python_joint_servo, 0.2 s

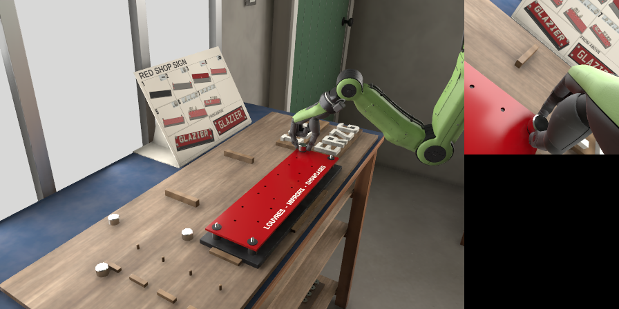R joints 5 9 123 -93 14, 475 -209 68, 0 0 -100, 98 -22 0, 8, tips 14 31 124, 15 64 125, 7 45 70, -10 41 62. Torso joints 739. Base. Camera 408 878 579, 22 -86 -45, -97 -25 1
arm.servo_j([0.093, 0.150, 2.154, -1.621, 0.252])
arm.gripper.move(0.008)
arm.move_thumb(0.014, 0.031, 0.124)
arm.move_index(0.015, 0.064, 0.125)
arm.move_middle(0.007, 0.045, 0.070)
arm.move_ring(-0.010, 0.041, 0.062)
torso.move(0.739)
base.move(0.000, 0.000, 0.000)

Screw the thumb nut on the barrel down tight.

arm.servo_j([0.094, 0.148, 2.155, -1.623, 0.252])
arm.gripper.move(0.014)
arm.move_thumb(0.014, 0.027, 0.124)
arm.move_index(0.015, 0.068, 0.125)
arm.move_middle(0.007, 0.045, 0.069)
